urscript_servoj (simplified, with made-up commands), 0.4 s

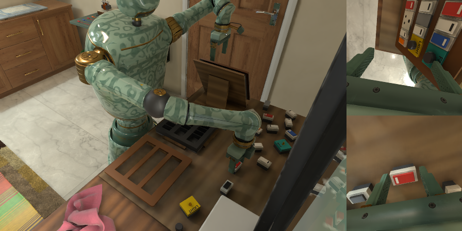R joints 99 4 -98 37 -116 97 11, 673 -103 45, 0 0 -100, 12 99 0, 57. L joints 156 69 -119 134 154 -114 99, 364 286 250, 0 0 -100, 0 -100 0, 110. Torso joints 213. Base. Camera 814 -682 740, -46 62 -64, 80 60 -1
right: servoj([1.7257, 0.0718, -1.7149, 0.6524, -2.0177, 1.6876, 0.1905])
right: rq_move(124)
left: servoj([2.7227, 1.2070, -2.0703, 2.3344, 2.6941, -1.9965, 1.7232])
left: rq_move(0)
set_torso([0.213])
set_base([0.000, 0.000, 0.0000])

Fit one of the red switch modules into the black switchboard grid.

right: servoj([1.7265, 0.0736, -1.7149, 0.6576, -2.0182, 1.6878, 0.1939])
right: rq_move(216)
